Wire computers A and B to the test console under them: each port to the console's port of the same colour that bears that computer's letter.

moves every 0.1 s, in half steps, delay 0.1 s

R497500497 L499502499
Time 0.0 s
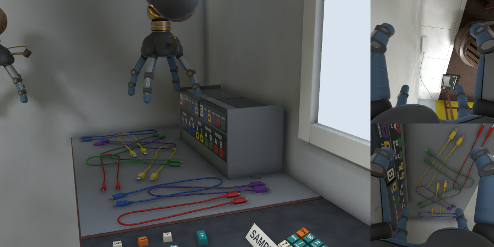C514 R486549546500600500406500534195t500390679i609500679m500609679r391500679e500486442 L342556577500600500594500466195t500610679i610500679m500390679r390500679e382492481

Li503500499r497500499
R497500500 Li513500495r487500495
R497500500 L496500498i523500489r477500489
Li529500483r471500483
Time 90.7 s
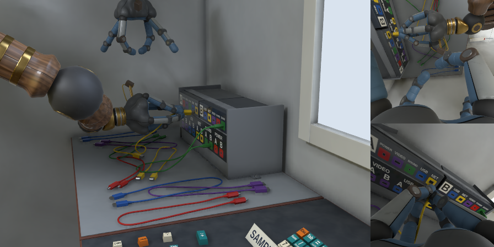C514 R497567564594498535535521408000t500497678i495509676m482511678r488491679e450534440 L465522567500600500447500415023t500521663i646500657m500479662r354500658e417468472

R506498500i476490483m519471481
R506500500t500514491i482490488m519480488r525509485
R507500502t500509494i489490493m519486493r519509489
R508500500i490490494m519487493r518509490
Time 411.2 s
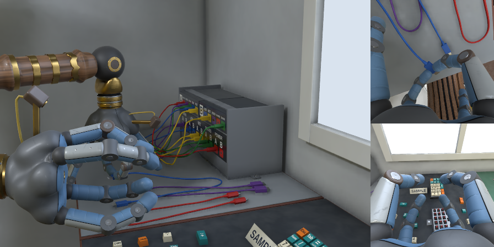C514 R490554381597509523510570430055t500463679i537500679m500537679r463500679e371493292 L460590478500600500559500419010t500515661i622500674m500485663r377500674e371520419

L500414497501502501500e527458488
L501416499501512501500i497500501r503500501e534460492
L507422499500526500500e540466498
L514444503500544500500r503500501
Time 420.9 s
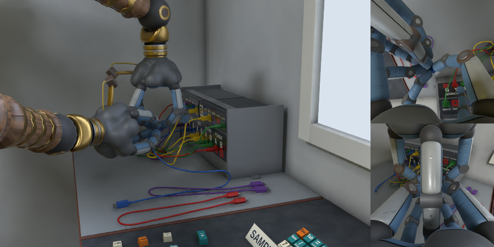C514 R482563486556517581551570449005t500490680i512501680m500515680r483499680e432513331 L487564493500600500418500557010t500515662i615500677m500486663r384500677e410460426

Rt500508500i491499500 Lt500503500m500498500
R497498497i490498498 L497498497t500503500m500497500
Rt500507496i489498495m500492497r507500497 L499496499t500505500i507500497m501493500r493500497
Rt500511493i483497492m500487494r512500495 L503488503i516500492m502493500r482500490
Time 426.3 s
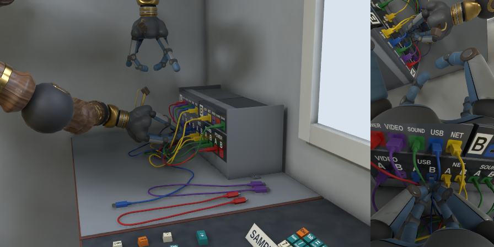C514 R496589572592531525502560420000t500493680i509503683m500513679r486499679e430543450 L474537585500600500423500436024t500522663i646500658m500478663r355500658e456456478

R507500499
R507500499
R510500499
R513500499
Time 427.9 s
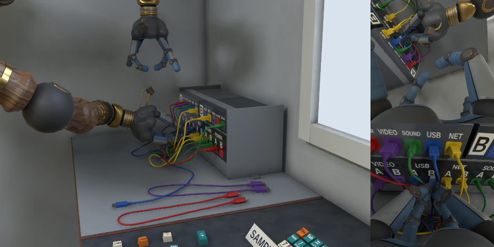C514 R499589573591532526501563422000t500493681i510503684m498512679r487499678e430543450 L474537585500600500423500436024t500522663i646500658m500478663r355500658e456456477

R507500499482500493500t500513493i479497489m502486492r513501493
R506500500473500490500t500514492i478497488m502485491r514501492
R506500500479500492500t500512493i480497489m502487492r512501493
R506500497500500500500t500513493i479496489m503486492r513501493
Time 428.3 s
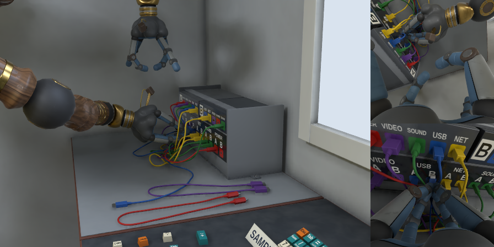C514 R500589573592530524504554416000t500493681i509504683m497512679r487499679e430541452 L474537585500600500423500436024t500522663i646500658m500478663r355500658e456456478

R509500495515500505500t500514492i478496488m503485491r514501492
R507500493513500505500t500512493i480496489m503488493r512501493
Rt500513493i479496489m503486493r513500493
Ri477496488m503485492r515500492
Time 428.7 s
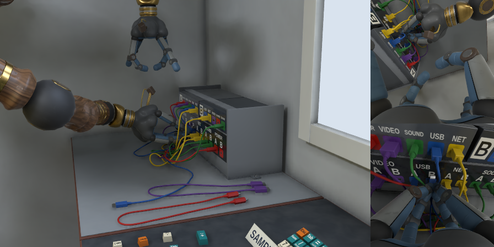C514 R500589573592531526502559419000t500493681i509504683m497511679r487500679e430542451 L474537584500600500423500436024t500522663i646500658m500478663r355500658e456456477

Rt500515492i476496487m503484491r516500491
Rt500516491i474497486m503483490r517501490
R507500496t500517490i473497485m503482489r518501489
R511500497t500517490i472496484m503481488r520501488
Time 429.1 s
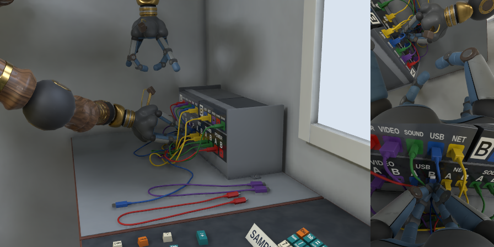C514 R501589573592531526502559419000t500494681i509504683m497511679r487499679e430542451 L474537585500600500423500436024t500522663i646500658m500478663r355500658e456456478

R516500499t500518489i471496483m503480487r521500487
R518500499t500517490i472496484m503481488r519500488
Rt500518490i471496483m503480487r520500488
R511502497t500518489i469495482m503478486r522500487
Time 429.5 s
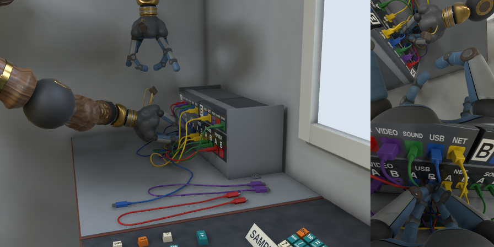C514 R502589574592531526503559419000t500495680i509505683m497511679r487500678e431541452 L474537584500600500423500436024t500522663i646500658m500478663r355500658e456456477

R511502497t500519489i468495481m503477485r523500486
Rt500519488i467495480m503476484r524500485
Rt500520488i465495479m503475484r525500484
Rt500521487i464495478m503474483r526500483
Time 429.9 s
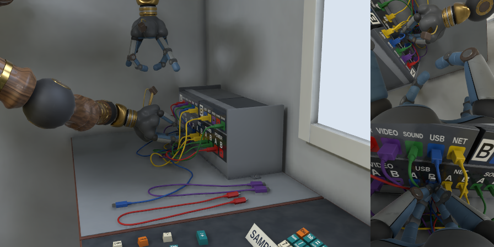C514 R502589574592531526503559419000t500496680i509505683m497511679r487500679e430541452 L474537584500600500423500436024t500522663i646500658m500478663r355500658e456456478

Rt500521486i463495476m503473481r527500482
Rt500522486i462495476m503472480r528500481
Rt500523485i461494475m503471479r529500480
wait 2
R500502492
R489502488
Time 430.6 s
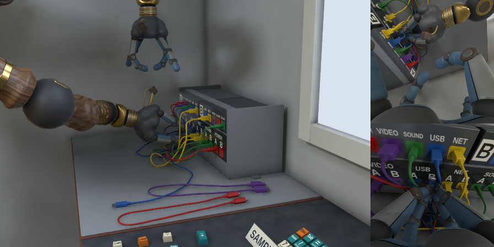C514 R502588574592531526503559419000t500496680i508505683m497511678r487500678e430541452 L474537585500600500423500436024t500522663i646500658m500478663r355500658e456456478

R472500485
R458496482
R454494483
R459496486
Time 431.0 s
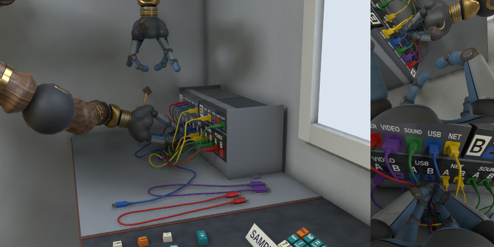C514 R496588571591531526502559419000t500495680i508505683m497510678r487500678e431543449 L474537585500600500423500436024t500522663i646500658m500478663r355500658e456456477

R476498490
hold
R499500499
hold
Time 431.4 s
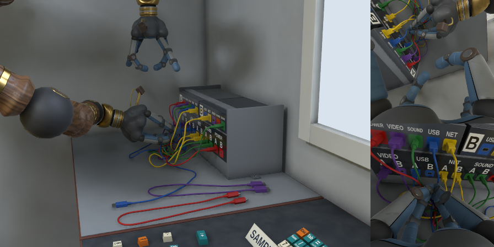C514 R492588570592531525502559419000t500495680i508505683m497510678r487500678e430545447 L474537585500600500423500436024t500522663i646500658m500478663r355500658e456456478

hold
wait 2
R497498497
hold
R497500497
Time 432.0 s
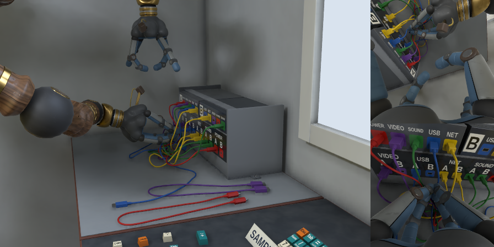C514 R492587570592531525502559419000t500495680i508505683m497510678r487500678e430545447 L474537585500600500423500436024t500522663i646500658m500478663r355500658e456456477

hold
hold
hold
hold
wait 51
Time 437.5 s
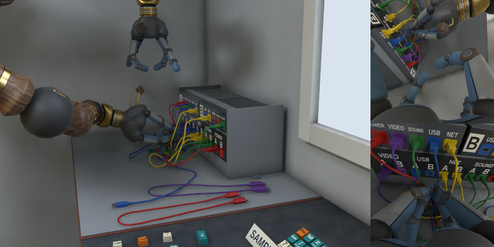C514 R492588570592531525502559419000t500495680i508505683m497510678r487500678e430545447 L474537585500600500423500436024t500522663i646500658m500478663r355500658e456456477

hold
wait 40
R496498496
R489492494
R480486491
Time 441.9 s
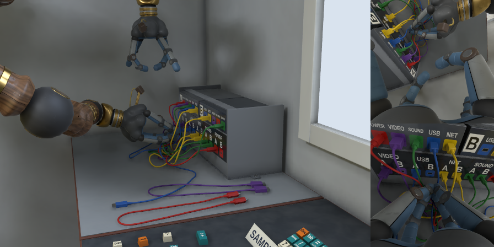C514 R491587570592531525502559419000t500495680i508505683m497510678r487500678e430545447 L474537585500600500423500436024t500522663i646500658m500478663r355500658e456456477

R472482488
R469480488
R472480488
R476482490t500511491i479495484m503483490r517500490
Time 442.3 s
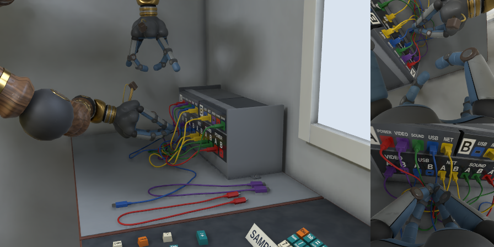C514 R486583568591531526502559419000t500495680i508505683m497510678r487500678e431546445 L474537585500600500423500436024t500522663i646500658m500478663r355500658e456456478

R485490493t500505494i487496489m503491494r509501494
Rt500501496i494497493m502498498r502501498
Rm502498498r503502498
Rt500503498
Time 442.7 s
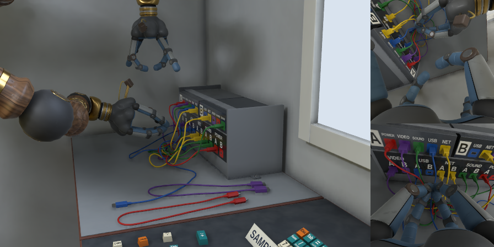C514 R483581567592531525502559419000t500492679i511504681m497511678r486499678e431546444 L474537585500600500423500436024t500522663i646500658m500478663r355500658e456456478

R497500497m501497498r504502498
R485492493
R469482488
R452470476r503502499
R441464462501498504500t500503498i492498496m501497499
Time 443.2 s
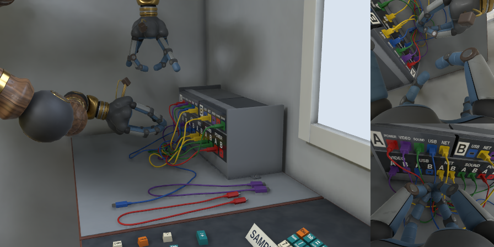C514 R480579566591531526502559419000t500492679i511504681m497511678r486499678e431546443 L474537585500600500423500436024t500522663i646500658m500478663r355500658e456456478

R445466434503492511500t500495500i501498498m501504500r496502500
R458472410502488517500t500479501i517498500m501518502r484502501
R471478403504488518500t500475500i527498499m501526501r476502501
R477484409502488517500t500476500i525499500m501523501
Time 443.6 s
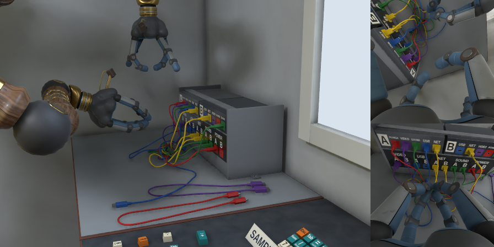C514 R469572554587538531502561420011t500485679i514502679m497516678r481501678e434550428 L474537585500600500423500436024t500522663i646500658m500478663r355500658e456456478

R483488430503490514500m501513500r488500500
R490492452501492510500t500494500i506499500
R494498473500496506500m501501500r499499500
R497500489
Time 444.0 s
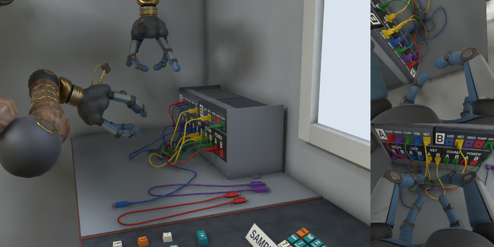C514 R464569539580546540503563422056t500462679i538501679m498538679r461501679e435553409 L474537584500600500423500436024t500522663i646500658m500478663r355500658e456456478

Rr501499500
Rt500501500
Ri499499499m501499500
Rr501500500
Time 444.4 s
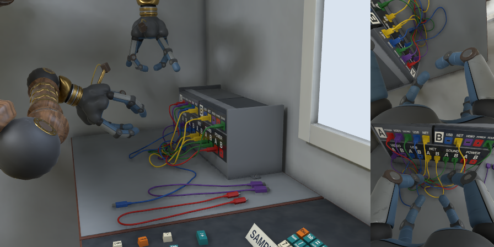C514 R464569538579547540502563422056t500462679i538501679m499538679r462500679e435553408 L474537585500600500423500436024t500522663i646500658m500478663r355500658e456456478

R499502496
hold
R500502497
R500502497
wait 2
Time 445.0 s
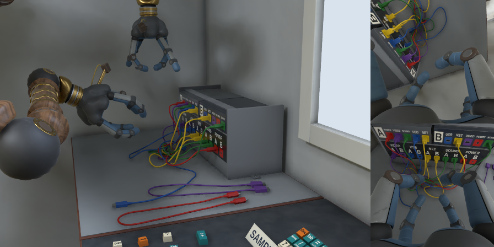C514 R465569538579547540502563422055t500463679i537500678m500537679r463500679e435553408 L474537585500600500423500436024t500522663i646500658m500478663r355500658e456456478

R495500480501498499500 L499506484500504500500t500499499
R491498459503494497500 L499514470500510500500t500497498i498500502m500504498r502500502
R486496433504490496500 L500526448500516500500t500498500i501500500m500502500r499500500
R483494413504486493500e508486412 L501538432500522500500t500499499i499500501m500503498r500500501e493518479
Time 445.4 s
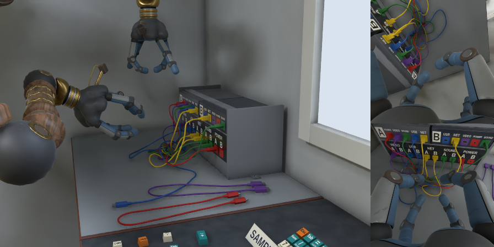C514 R463569532578545543505564423055t500463679i537500678m500537679r463500679e435554402 L474539581500600500420500440021t500520662i645500658m500480662r355500658e455456475

R482492403506484492500e528452402 L503544425501524499500t500500501i501500499m500500501r499500499e491520473
R482494403506484492500e529440397 L503546425500526500500e489524471
R485496403507484493500 L503548425500526500500i503500497e489528474
R484494399507484493500 L502550421500528500500e484526469
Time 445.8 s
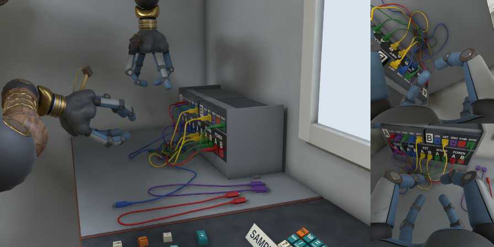C514 R460567515576539552517566427055t500463679i537500678m500537679r463500679e438546376 L475548567500600500411500454020t500520663i644500660m500480662r354500658e449460463

R481492394506482492500 L502554418500528500500e481528466
R478494388507482490500 L500568428500524500500e489538477
R480494384507480490500 L501582443500518500500e500548492
R483494386507480490500 L501584466499510499500e513550507
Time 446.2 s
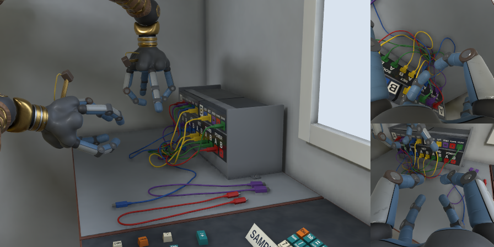C514 R454565490570530565532569435055t500463679i537500678m500537679r463500679e431534345 L475563549499600500403499475020t500520663i644500660m500480663r354500657e441466451

R481494391509480492500 L499576487499504499500e524552525
R482494395509482492500 L499566499e526544527
R482494401507484493500e416440412 L497550500e523536527
R484496411506484494500e415452432 L496532498e521524524
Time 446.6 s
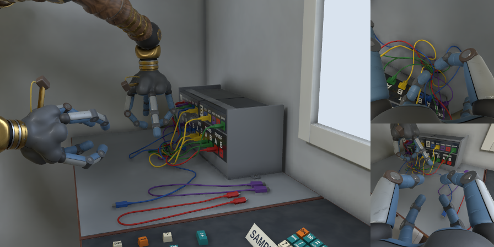C514 R451563470563522574543570443055t500463679i537500678m500537679r463500679e410519315 L476577546499600500402499478020t500520663i644500660m500480663r354500657e441476450

R487500432504486493500e415486451 L497516497e518516522
R494500453e441502473 Le517508520
R498500474501496499500e489500497 L499500499
Re524496508
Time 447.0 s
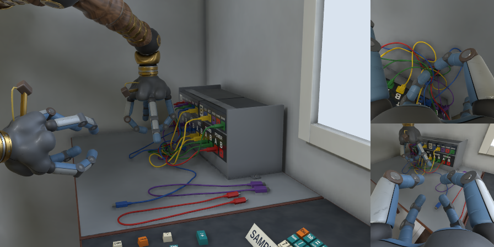C514 R448562455557518580551569449055t500463679i537500678m500537679r463500679e386514301 L475582546500600500403500478020t500520663i644500660m500480663r354500657e442478450

hold
hold
L504516496501498499500
L511534495501496499500
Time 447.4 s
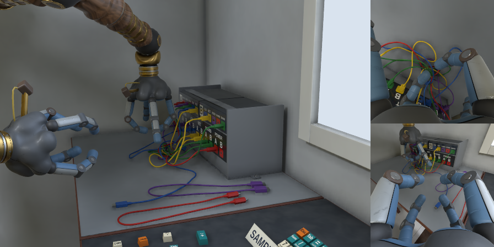C514 R448562455556518581551570449055t500463679i537500678m500537679r463500679e384514300 L476582546500600500403500477020t500520663i644500660m500480663r354500657e442478450

L516546496500494500500
L517548498500492500500e523528530
L510542496
L503530497
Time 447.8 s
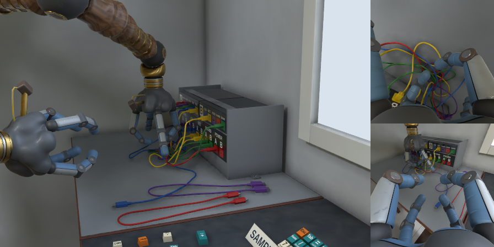C514 R448562455556518581551570449055t500463679i537500678m500537679r463500679e385514300 L479592546500600500404500473020t500520663i644500660m500480663r354500657e443484452

L499528499
L497528497
L500526497
L500524497t500497500i502500498m500503500
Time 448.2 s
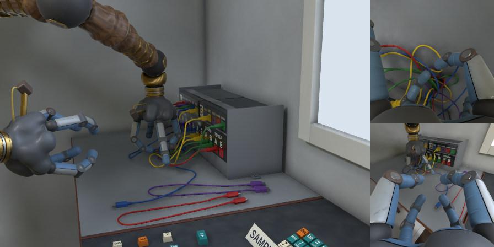C514 R448562455556518581551569449055t500463679i537500678m500537679r463500679e384514300 L480598546500600500404500473020t500520663i644500660m500480663r354500657e444488453

L496516498t500495500m500505500
Lt500495500m500505500
L496498496t500495500i503500497m500505500
L496498496t500495500m500505500
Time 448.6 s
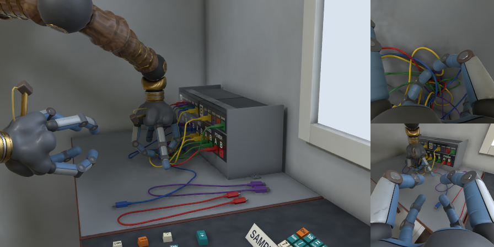C514 R448562455556518581551569449055t500463679i537500678m500537679r463500679e385514300 L480601546500600500404500473012t500515663i642500661m500484663r354500657e444491453

Lt500495500m500505500
L496500498t500495500m500506500
Lt500495500m500506500
L494500497t500495499m500507500
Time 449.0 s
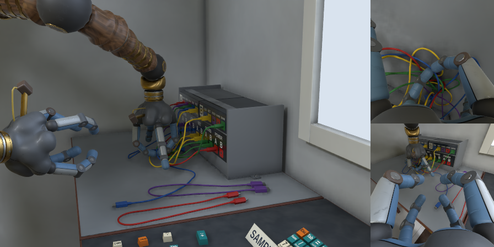C514 R448562455556518581551570449055t500463679i537500678m500537679r463500679e384514300 L479601546500600500404500473000t500509664i642500661m500490664r354500657e443490453

L493494496t500494499m500508499e514496517
L490486496t500496497m500507495r501500501e512488513
L487480495t500492493i501500499m500512491r506500505
L485478495t500489490i496500503m500517486r507500506
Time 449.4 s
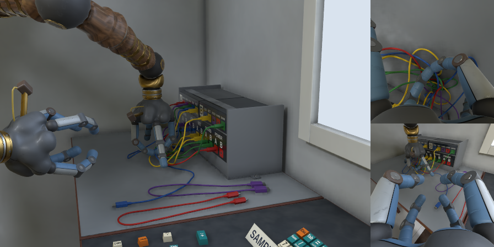C514 R448562455556518581551569449055t500463679i537500678m500537679r463500679e384514300 L478599545500600500404500473000t500508665i642500661m500492666r354500658e443488452

L479476495t500489491i493500505r508500506
L475476494i493500505r508500506
L476478495i496500503r508500506
L479480495r508500505
